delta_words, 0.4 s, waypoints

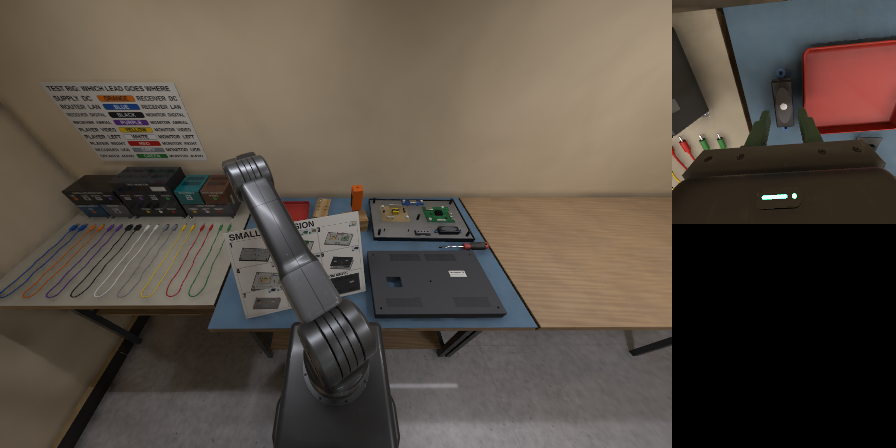R -348 690 810, 0 100 0, 100 0 1, 39. Base. Head 0 45. Camera 757, 0 71 71, 100 0 0

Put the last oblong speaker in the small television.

R left 4 down 3 away 1 cw 1 B500500500
